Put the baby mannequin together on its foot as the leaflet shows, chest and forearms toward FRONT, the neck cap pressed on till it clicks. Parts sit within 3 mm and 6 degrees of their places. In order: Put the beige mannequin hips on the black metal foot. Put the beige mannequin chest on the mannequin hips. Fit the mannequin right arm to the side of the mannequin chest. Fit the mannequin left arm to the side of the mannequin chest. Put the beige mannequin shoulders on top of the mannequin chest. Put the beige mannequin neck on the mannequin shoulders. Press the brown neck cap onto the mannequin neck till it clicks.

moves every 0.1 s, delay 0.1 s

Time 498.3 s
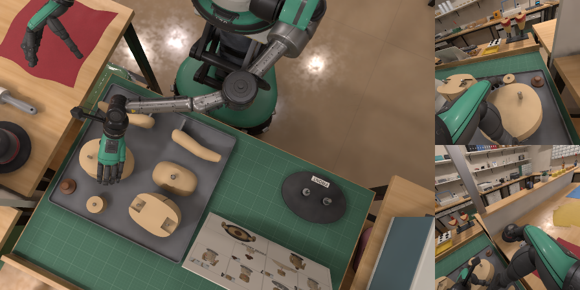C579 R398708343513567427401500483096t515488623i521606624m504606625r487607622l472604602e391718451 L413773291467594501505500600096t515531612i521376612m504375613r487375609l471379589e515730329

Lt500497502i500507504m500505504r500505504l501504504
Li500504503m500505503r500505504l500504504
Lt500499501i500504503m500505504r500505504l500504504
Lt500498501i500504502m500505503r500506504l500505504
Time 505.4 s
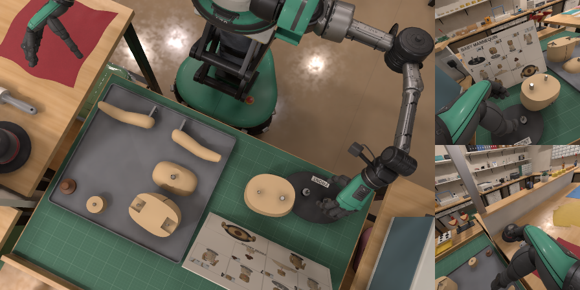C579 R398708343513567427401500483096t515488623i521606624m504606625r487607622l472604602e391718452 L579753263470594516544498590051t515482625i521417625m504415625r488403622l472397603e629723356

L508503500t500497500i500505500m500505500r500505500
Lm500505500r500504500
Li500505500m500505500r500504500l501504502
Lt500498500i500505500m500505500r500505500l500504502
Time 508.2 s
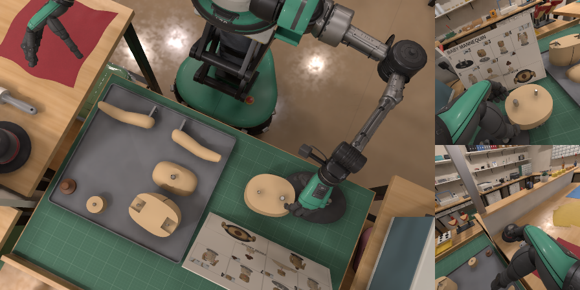C579 R398708343513567427401500483096t515488623i521606624m504606625r487607622l472604602e391718451 L549757262475596512530496595078t515500624i521406625m504408626r488408622l473408608e623726345

L475503500499497499500t500517496i500483496m500480497r500483497l500487494
L484502500500498499500t500516493i500483492m500482493r500487496l500486492
L492501500t501517491i500484491m500484491r500481490l500486490
L497500500500499500500t499516490i500487491m500486490r500487492l498485488
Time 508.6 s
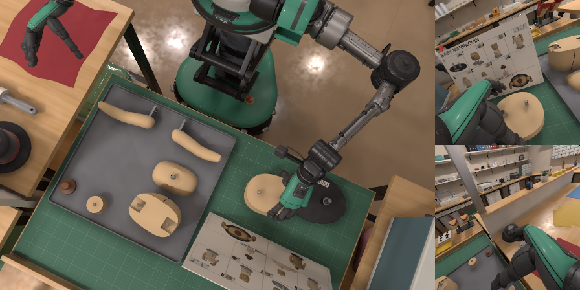C579 R398708343513567427401500483096t515488623i521606624m504606625r487607622l472604602e391718451 L542758262477597511527496596096t516521618i521385619m504384620r488387618l473390598e620727340

Lt499510494i500490493m500490493
Lt499505496r500494495l498494494
Ll499497496
Li500499499r500496497
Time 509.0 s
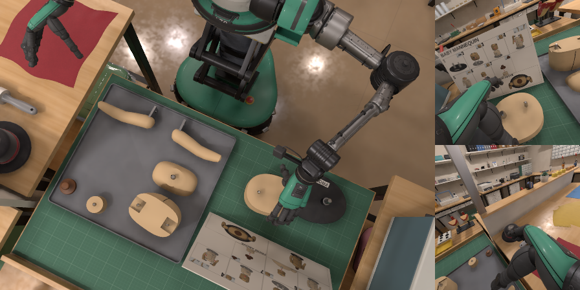C579 R398708343513567427401500483096t515488623i521606624m504606625r487607622l472604602e391718451 L542758262476597510526496596096t515531612i521376612m504375613r487376610l471381590e620727340

L500505500
L500511501
L500518501
L499522501
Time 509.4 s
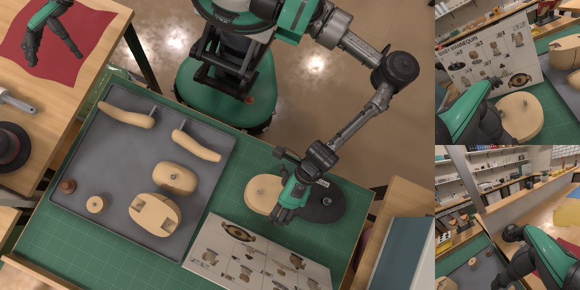C579 R398708343513567427401500483096t515488623i521606624m504606625r487607622l472604602e391718451 L542762262476597510526496596096t515532611i521375612m504375613r487374609l471381591e620727341

L498523501500500499500
L499522501
L499517501500500500500
L500513501
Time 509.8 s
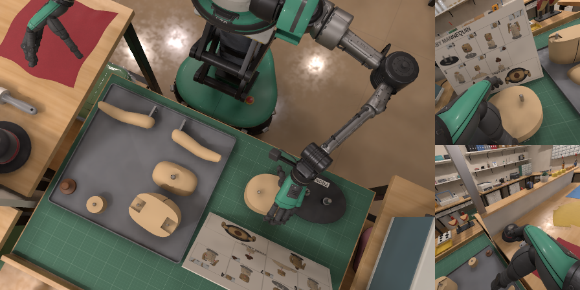C579 R398708343513567427401500483096t515488623i521606624m504606625r487607622l472604602e391718451 L541770263477597510526496596096t515532611i521375612m504375613r487374609l471381591e620728341

L499507501
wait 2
Lt500499501i500501501m500501501r500501501l501502502
Lt500495504i500505504m500505504r500504504l501505505
Ll501505505
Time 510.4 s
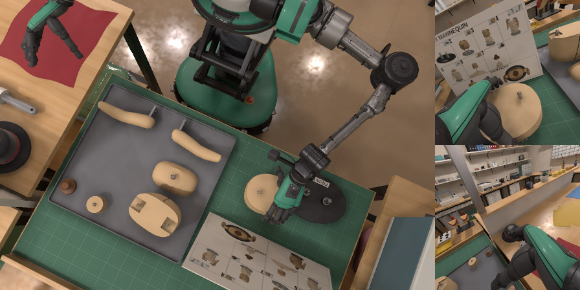C579 R398708343513567427401500483096t515488623i521606624m504606625r487607622l472604602e391718451 L541773263477597510526496596096t515531612i521376612m504375613r487375609l472383592e620729341

Lt500496503i500505504m500505504r500505504l500505504
Lt500498501i500505504m500505504r500506504l500505504
Lt500498501i500505504m500505504r500506504l500505503
Lt500498501i500506504m500506504r500506504l500505503
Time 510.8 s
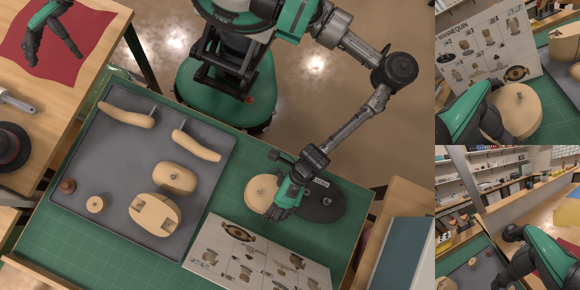C579 R398708343513567427401500483096t515488623i521606624m504606625r487607622l472604602e391718451 L541773263477597510526496596096t515526616i521382617m504382619r488381615l472389598e620729341

Lt500496502i500507504m500506503r500505503l500505503
Lt500496502i500508504m500506503r500506503l500505504
Lt500495503i500502501m500506503r500505503l500503503
Lt500496503m500505503r500505503
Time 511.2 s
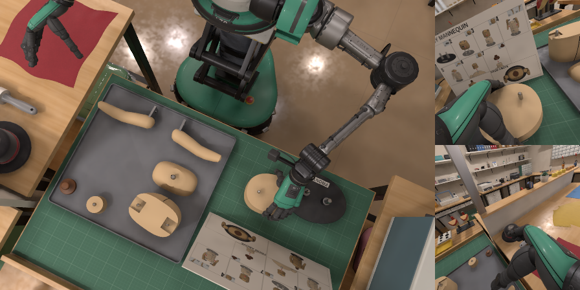C579 R398708343513567427401500483096t515488623i521606624m504606625r487607622l472604602e391718451 L541773263477597510526496596096t515522618i521387621m504388622r488387618l472395601e620729341

Lt500496502m500501500r500504502l500503502
Li500504502m500502500r500505501l500501500
Lt500484504i499511504m500506501r500502501l500499500
Lt500472505i499518505m500511502r500503501
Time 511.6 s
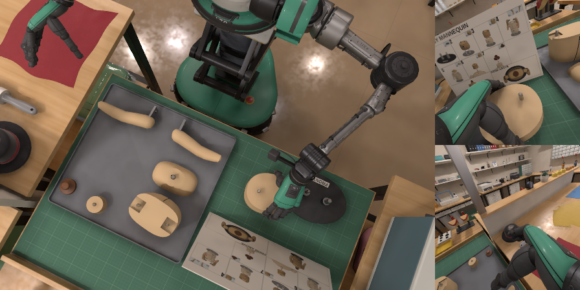C579 R398708343513567427401500483096t515488623i521606624m504606625r487607622l472604602e391718451 L541773263477597510526496596096t515519620i521388621m504389623r488392621l472398604e620729341

Lt500465505i499521505m500513502r500504501
Lr500507502
Lm500514502
Lt499468504
Lr501507502
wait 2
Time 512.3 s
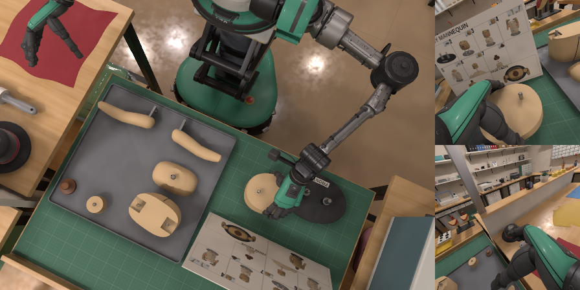C579 R398708343513567427401500483096t515488623i521606624m504606625r487607622l472604602e391718451 L541772263477597510526496596096t516516621i521390621m503389623r487391621l472397603e620729341

L500497499
L500492499t497470503i499522505m501515502r501508502
L499481499
L499472499t496471503m501516502r501509502
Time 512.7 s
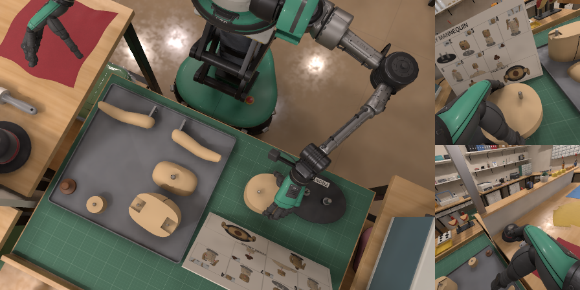C579 R398708343513567427401500483096t515488623i521606624m504606625r487607622l472604602e391718451 L541772263477597511526495596096t516515622i521389621m503388623r487391621l472397603e620729341

L500471500
L500477500
L500486500t495472503i500523506
hold
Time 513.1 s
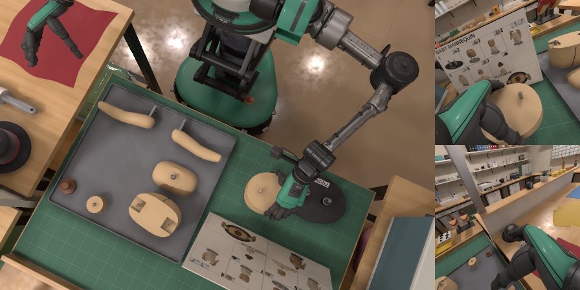C579 R398708343513567427401500483096t515488623i521606624m504606625r487607622l472604602e391718451 L541762263477597510526496596096t516515622i521389621m504388623r487391621l472397603e620728340

hold
Lt494472503
L502497501
L508493501500501501500
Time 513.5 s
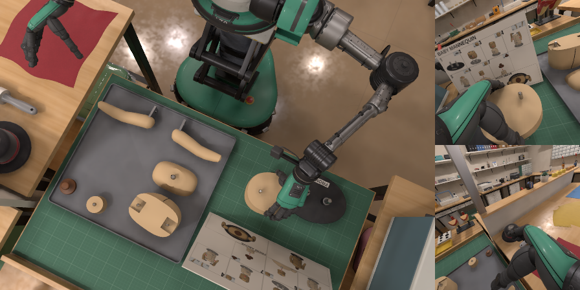C579 R398708343513567427401500483096t515488623i521606624m504606625r487607622l472604602e391718451 L541761263477597510526496596096t515515622i522389621m504388623r487390620l472397603e620728340

L517487501500503501500m501517503
L529480501500504502500
L538476501501506503500
L544477500501507503500
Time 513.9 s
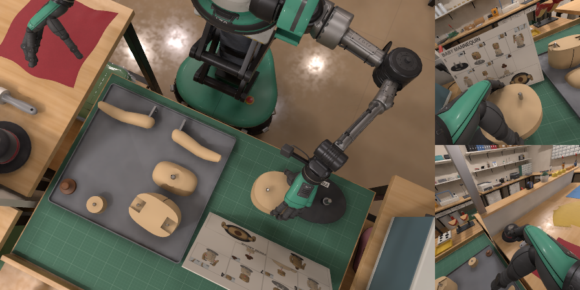C579 R398708342513567427401500483096t515488623i521606624m504606625r487607622l472604602e391718451 L547756263476596511530496595096t514515622i522389621m504388623r488390620l472397603e622726344

L546481500501507503500t497473503m501517502l500501501
L548489500500507503500
L547497499500507503500l500499500
L541505499500505502500l500502501
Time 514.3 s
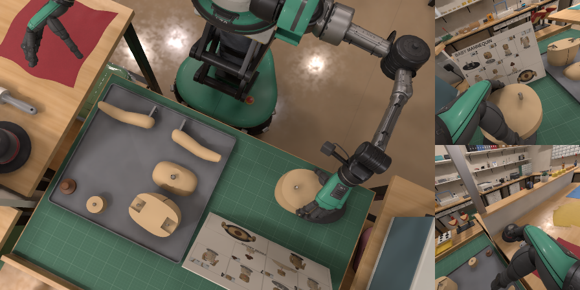C579 R398708343513567427401500483096t515488623i521606624m504606625r487607622l472604602e391718451 L566749263473595515539497592096t514515622i522389621m504388624r488390620l472397603e627724351

L531509499501504502500
L521509499t497474503l500499500e503502504
L513506499e502503502
L506503500e501503501
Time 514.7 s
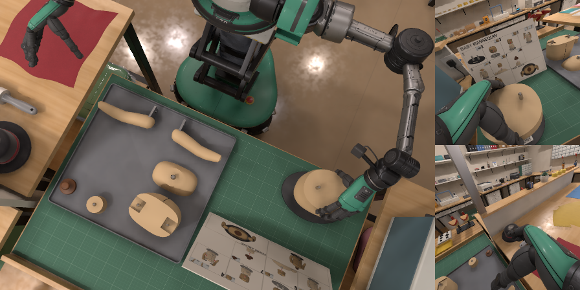C579 R398708343513567427401500483096t515488623i521606624m504606625r487607622l472604602e391718451 L580753262471594517545498589096t514515622i522389621m504388624r488390620l472396603e628723355

Lt498475503i498523505l500503502
hold
L500498500
hold
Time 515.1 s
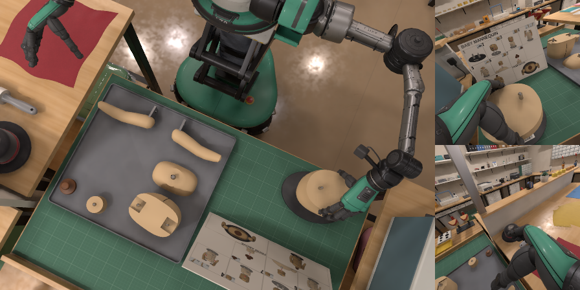C579 R398708343513567427401500483096t515488623i521606624m504606625r487607622l472604602e391718451 L581753262471594517545497589096t515515622i521389621m504389624r488391621l472398603e628724355

L500501501
L499503501
L499504501t496475503i499523506l501501500
L500504500499499500500
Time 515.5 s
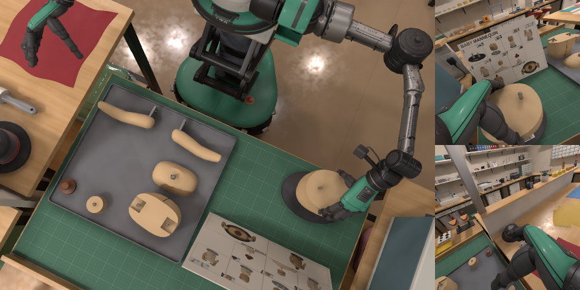C579 R398708343513567427401500483096t515488623i521606624m504606625r487607622l472604602e391718451 L581754262471594517545497589096t515515622i521389621m504389624r488391621l472398604e629724355

L500505500
L500507501t495476503r501510503l500496498
L500508501
L500509501
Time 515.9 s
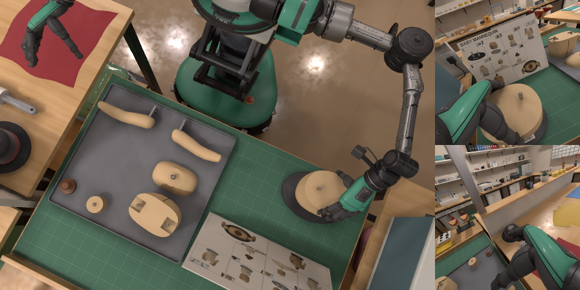C579 R398708343513567427401500483096t515488623i521606624m504606625r487607622l472604602e391718451 L580757262471594516544498590096t515515622i522389621m504389624r488391621l472396602e629724356

L500510500t496476503r501511503l500501501
L500510500
L500510501
L500509501
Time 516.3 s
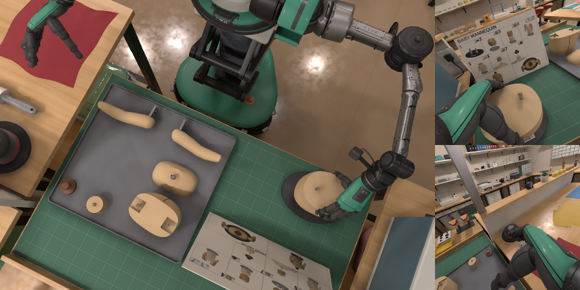C579 R398708343513567427401500483096t515488623i521606624m504606625r487607622l472604602e391718451 L580762262471594516544498590096t514515621i522389622m504389624r488391621l472396602e629724357

L501505501
hold
hold
hold
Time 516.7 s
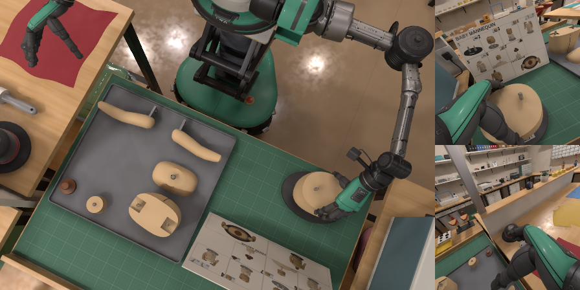C579 R398708343513567427401500483096t515488623i521606624m504606625r487607622l472604602e391718451 L580764262471594516544498590096t515516621i522389622m504389624r488391621l472396602e629724357

L500500500t498488503i499512504m500509502r500506502
L500499500t499500500i500500501m500500501r499500500
Lt500501499i500499499m500499499r500499499l500499499
Lt500501499i500499499m500498498r500498499l500498499
Lt500501499i500500499m500498498r501498498l500497498
Lt500502499i500497498m500497498r500497498l500497498
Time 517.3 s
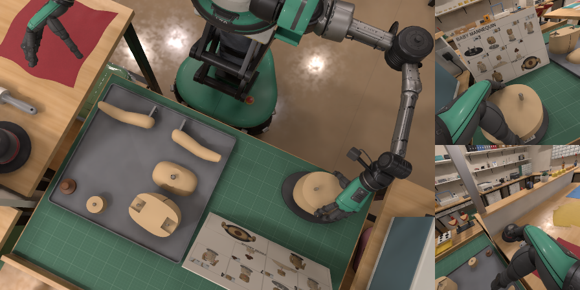C579 R398708343513567427401500483096t515488623i521606624m504606625r487607622l472604602e391718451 L580764262471594516544499590096t514519620i522386621m504387622r488389620l472394601e629724357

Lt500507496i499494495m500493495r500493495l501494496
Lt501512492i499488489m500490492r500488492l499488491
Lt502510493i499488487
Lt499504496i500491490r500493495
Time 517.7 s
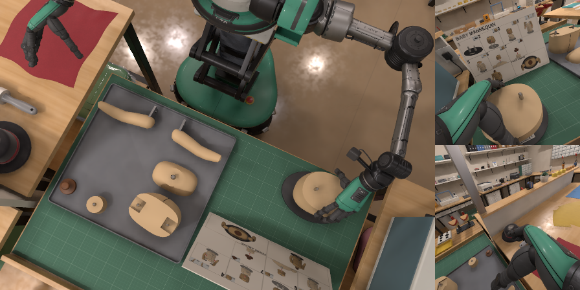C579 R398708343513567427401500483096t515488623i521606624m504606625r487607622l472604602e391718451 L580764262471594516544498590096t515528615i521379616m504379616r488380614l473387596e629724357

Lt500500499i500500499m500499499r500498498l499496496
Li500503504l499496496
hold
hold
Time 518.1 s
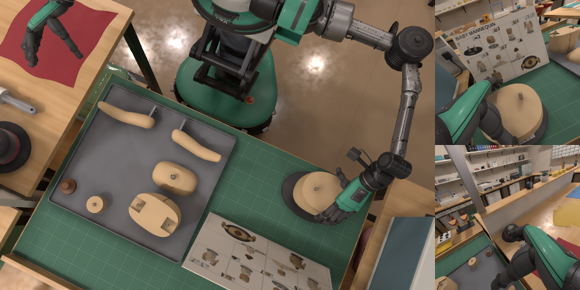C579 R398708343513567427401500483096t515488623i521606624m504606625r487607622l472604602e391718451 L580764262471594516544498590096t515530612i521376612m504376614r488376611l471382591e629724357

hold
L501487500
L501474499
L492463500501501500500
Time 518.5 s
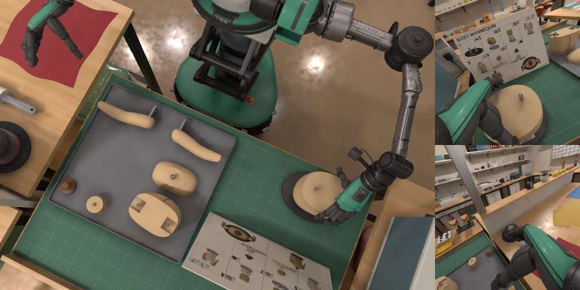C579 R398708343513567427401500483096t515488623i521606624m504606625r487607622l472604602e391718451 L581761262471594516544498590096t515530612i521377613m504376614r488376611l471381591e629724356

L479461501502502500500
L463469502502503500500
L451482504502504500500t500500501i500503502m500503502r500503502l501503503
L444490504502504500500t500497502i500505504m500505504r500505504
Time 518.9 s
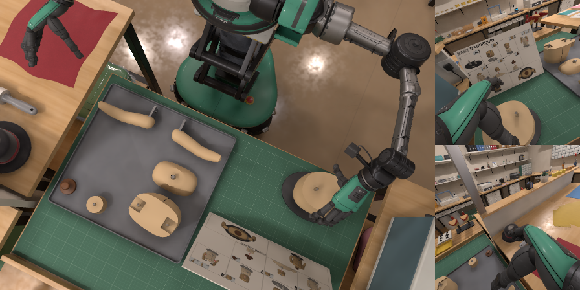C579 R398708343513567427401500483096t515488623i521606624m504606625r487607622l472604602e391718451 L567747263472594520547496588096t515530612i521377613m504377614r488377611l471382591e626724349

L443491503502504500500t500497502
L443493502501504500500t500497502l500501501
L443494501501503500500t500498502e480500474
L443496500501503500500t500499500i500501500
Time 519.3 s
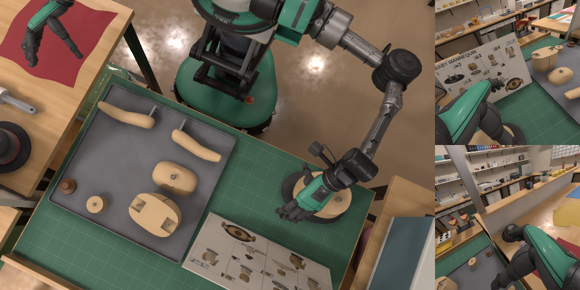C579 R398708343513567427401500483096t515488623i521606624m504606625r487607622l472604602e391718451 L547744264473594523552494585096t515526615i521382617m504381618r488381614l472384594e620725341

L443496499501503501500t500498501i500503501m500502501
L443499498i501500500m500501500
L443500497500502501500i500499500
L444501495500502501500m500499500
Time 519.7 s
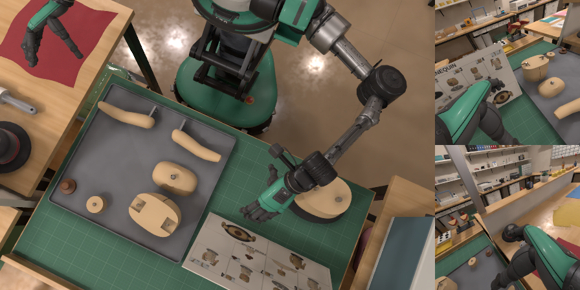C579 R398708343513567427401500483096t515488623i521606624m504606625r487607622l472604602e391718452 L521743264474593525555493583096t515524616i521382617m504383618r488381614l472384594e606726327

L444503494m500499500e464498477
L444505493500501501500e462497479
L445506492499501501500
L445508490
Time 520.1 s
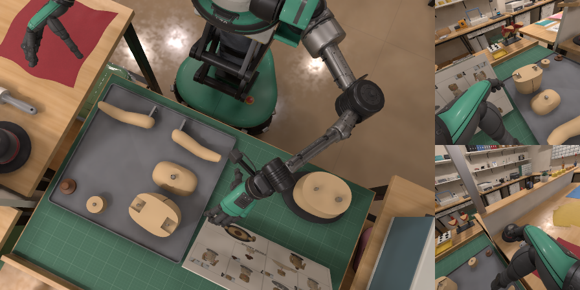C579 R398708343513567427401500483096t515488623i521606624m504606625r487607622l472604602e391718451 L500745261474593527557492582096t515524616i521382617m504382618r488381614l472384594e594725319

L446510488498500502500
L447513486
L448515485497499502500
L449517484
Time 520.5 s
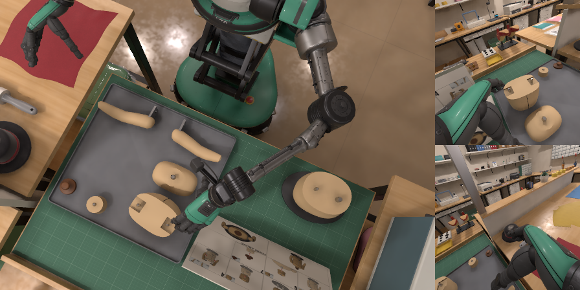C579 R398708343513567427401500483096t515488623i521606624m504606625r487607622l472604602e391718451 L478749256472593526557494582096t515524616i521382617m504382618r488381614l472384594e575726313

L452519483497499502500
L458519484497498502500e455501502
L467517486497498501500
L477511489497498501500
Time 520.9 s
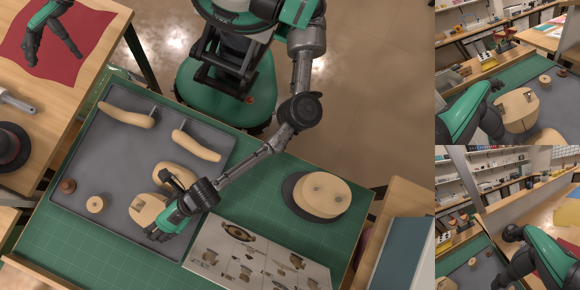C579 R398708343513567427401500483096t515488623i521606624m504606625r487607622l472604602e391718451 L458757249470593522556498583096t515524616i521382617m504382618r488381614l472384594e550727313

L485509492
L493504495
hold
hold
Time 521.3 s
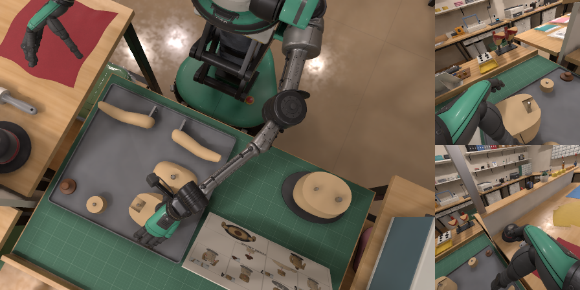C579 R398708343513567427401500483096t515488623i521606624m504606625r487607622l472604602e391718452 L453759247469593521555500583096t515524616i521382617m504382618r488381614l472384594e544727314

L501500500
hold
hold
L500506500
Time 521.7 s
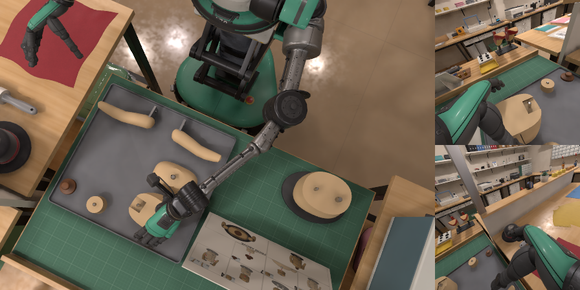C579 R398708343513567427401500483096t515488623i521606624m504606625r487607622l472604602e391718452 L453759247469593520555500583096t515524616i521382617m504382618r488381614l472384594e545727314

L499512500
L498519501
L498522501
L498523501
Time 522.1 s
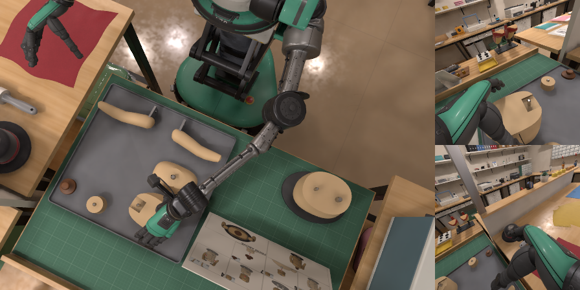C579 R398708343513567427401500483096t515488623i521606624m504606625r487607622l472604602e391718452 L453765247469593520555500583096t515524616i521382617m504382618r488381614l472384594e544729314

L498520501
L498516502
L499511502
L500505501
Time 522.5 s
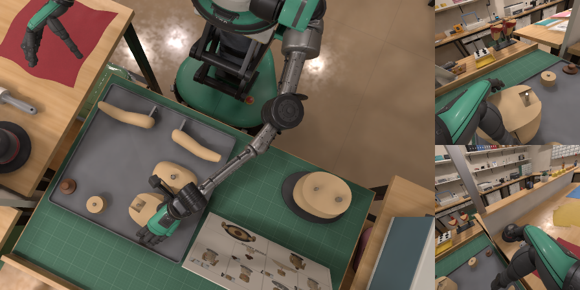C579 R398708343513567427401500483096t515488623i521606624m504606625r487607622l472604602e391718452 L452773248469593520555500583096t515524616i521382617m504382618r488381614l472384594e544734315

L500502500
hold
Lt500495503i500507504m500505503r500505503l500505504
hold
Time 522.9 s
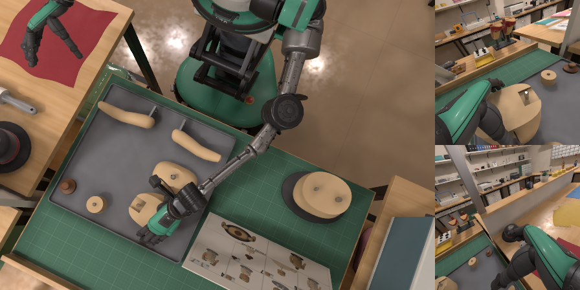C579 R398708343513567427401500483096t515488623i521606624m504606625r487607622l472604602e391718452 L452774248469593520555500583096t515523617i521383618m504382619r488382615l472385595e544734315

Li500506504m500505504r500505503l500505504
Li500505503m500505503r500505503l500505503
Li500506503m500505503r500504503l500505503
Lt500499501i500507503m500506503r500504503l500505503
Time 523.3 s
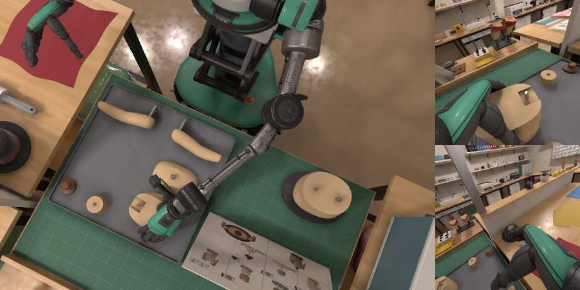C579 R398708343513567427401500483096t515488623i521606624m504606625r487607622l472604602e391718452 L452774248469593520555500583096t515519619i521390622m504388623r488388619l472392599e544734315

Lt500497501i500505502m500505502r500505502l500504503
Lt500495503i500499500m500505501r500506501
Lt500495502m500505500r500506501
Lt500496502m500506500r500505500l500498499
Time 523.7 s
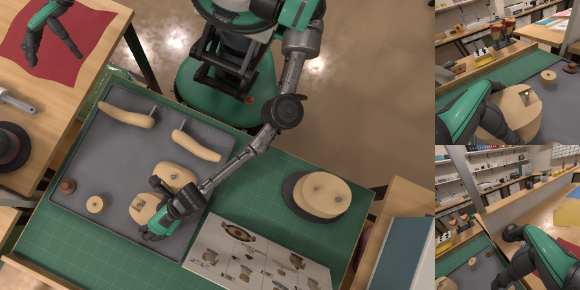C579 R398708343513567427401500483096t515488623i521606624m504606625r487607622l472604602e391718452 L452774248469593520555500583096t515516622i521393624m504395625r488395621l472396602e544734315

Lt500495502m500506500r500506500
Lm500506500r500505500
Lt500495501i500505502m500502500r500501500l500501501
Lt500480504i500512504m500505501r500503501l500503502
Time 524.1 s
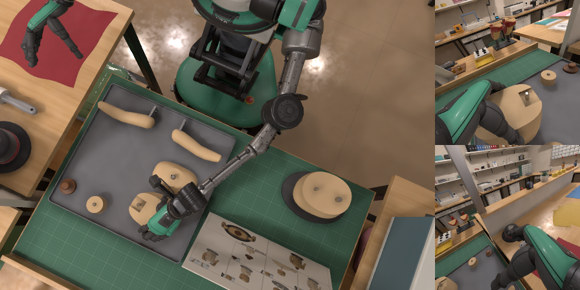C579 R398708343513567427401500483096t515488623i521606624m504606625r487607622l472604602e391718452 L452774248469593520555500583096t515514622i521392623m504399625r488399621l472394601e544734315

Lt500467504i500518505m500509501r500505501
Lt500465503i499519505m500511501r500507501
Lt500463503i499522504m500516499l500502501
Lt500462503
hold
L500498500i500517503m500515500r500507501l500499500
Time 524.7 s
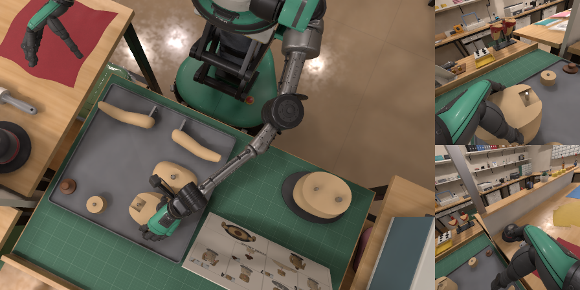C579 R398708343513567427401500483096t515488623i521606624m504606625r487607622l472604602e391718452 L452774248469593520555500583095t516509624i521399625m504400625r487400621l472397603e544734315

L500493500500500500500
L500485500
L500475500t499462503r501507501l501503502
L500472500
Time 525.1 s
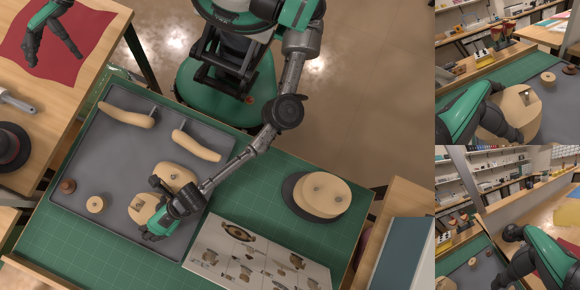C579 R398708342513567427401500483096t515488623i521606624m504606625r487607622l472604602e391718452 L452770248469593520555500583094t516509624i521399625m504400625r487400621l472396602e544733314

L500473500
L500481500e499489500
L500489500e501492500
hold
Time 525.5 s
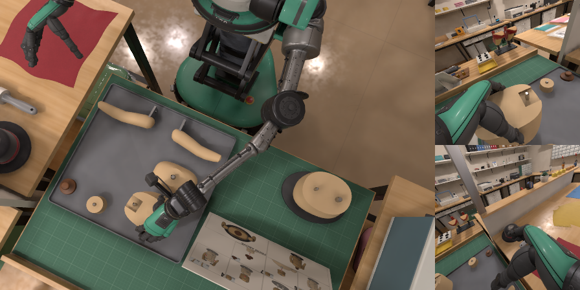C579 R398708343513567427401500483096t515488623i521606624m504606625r487607622l472604602e391718451 L452762248469593520555500583094t516509624i521399625m504400625r487400621l472397603e544728314

Lt497462503i500516503m501516500
hold
hold
hold
L500499501
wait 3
